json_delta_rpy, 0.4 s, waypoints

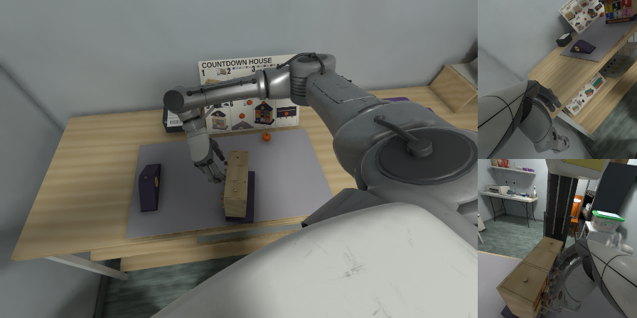R 464 -203 160, -25 -36 -90, -82 57 0, 59, tips 12 13 134, 25 87 135, 7 89 135, -11 43 71. L 474 496 141, 0 0 -100, -77 64 0, 59, tips 12 -13 134, 26 -88 136, 7 -89 136, -11 -43 71. Base. Head -33 55. Camera 116 -37 757, 47 -32 -82, -55 -84 0

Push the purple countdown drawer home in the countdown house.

{"right": {"position": {"x": 11.5, "y": 7.6, "z": 1.7}, "rotation": {"roll": 0.8, "pitch": -0.5, "yaw": -1.3}, "grip": 0.58, "index": {"index_x": 1.0, "index_y": 2.5, "index_z": 0.0}, "middle": {"middle_x": 0.0, "middle_y": 0.6, "middle_z": 0.0}, "ring": {"ring_x": 0.0, "ring_y": -0.2, "ring_z": 0.0}}, "left": {"position": {"x": 8.8, "y": -28.9, "z": -1.4}, "rotation": {"roll": -0.1, "pitch": 0.0, "yaw": -4.5}, "grip": 0.70, "thumb": {"thumb_x": -1.0, "thumb_y": 7.2, "thumb_z": 0.0}, "index": {"index_x": 0.0, "index_y": -7.3, "index_z": 0.0}, "middle": {"middle_x": 0.0, "middle_y": -7.2, "middle_z": 0.0}, "ring": {"ring_x": 0.1, "ring_y": 0.0, "ring_z": 0.2}}, "base": {"forward": -0.1, "left": 0.0, "turn_left": 0.0}}
